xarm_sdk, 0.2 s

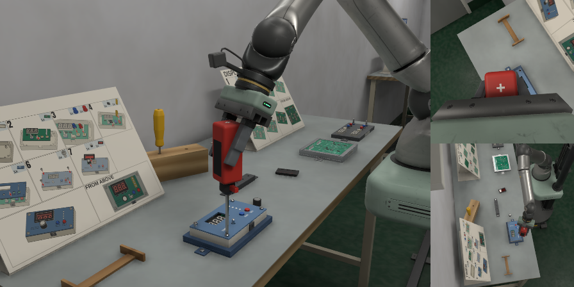R 297 545 196, 19 43 -88, 91 -41 0, 42. Base. Camera -90 1128 422, 55 -79 -28, -82 -57 0
arm.set_servo_cartesian([297.4, 544.6, 195.6, -179.8, -28.1, 65.7])
arm.set_gripper_position(323)
base.move(0.0, 0.0, 0.0)

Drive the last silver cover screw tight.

arm.set_servo_cartesian([297.4, 543.4, 198.1, -179.9, -28.1, 66.9])
arm.set_gripper_position(8)
